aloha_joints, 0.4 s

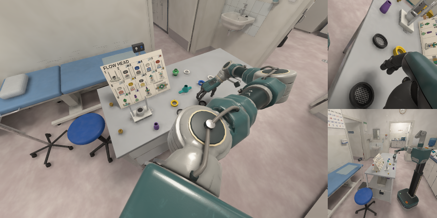R joints 98 124 -125 57 137 -82 -123, 40 -653 928, 2 1 -100, 72 70 2, 89, tips 15 -5 124, 24 99 126, 6 99 126, -10 40 66, -22 39 60. Torso joints 798. Base. Head -64 55. Camera 80 -73 1509, 25 -51 -82, -90 -44 0
[1.717, 2.170, -2.180, 0.998, 2.387, -1.428, -2.153, 0.93, 0.015, -0.005, 0.124, 0.024, 0.099, 0.126, 0.006, 0.099, 0.126, -0.010, 0.040, 0.066, -0.022, 0.039, 0.060, 0.798, 0.000, 0.000, 0.000, -1.120, 0.959]

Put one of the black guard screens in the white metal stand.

[1.772, 2.164, -2.199, 0.962, 2.343, -1.441, -2.147, 0.93, 0.015, -0.005, 0.125, 0.024, 0.099, 0.126, 0.006, 0.099, 0.126, -0.010, 0.040, 0.067, -0.021, 0.039, 0.060, 0.801, 0.000, 0.000, 0.000, -1.118, 0.960]
